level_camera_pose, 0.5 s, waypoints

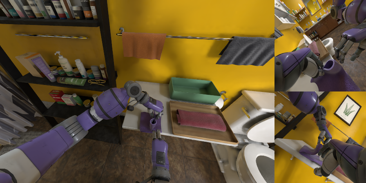R 91 503 164, 11 72 68, 11 -69 71, 44, tips 15 17 124, 24 76 125, 6 77 125, -10 40 66. L 100 463 268, 11 99 -2, -98 12 16, 2, tips 14 -38 125, 24 -54 126, 6 -54 126, -10 -43 56. Base. Head 9 45. Camera 533, 0 70 71, 100 0 0
R523626291511572568511431571044t500500500i500500500m500500500r500500500 L525616317511599498402512516002t500500500i500500500m500500500r500500500 B500500500 E500500

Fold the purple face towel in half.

L533623316495600501401495516000t502481493i499508497m499508496r500501501 E501500
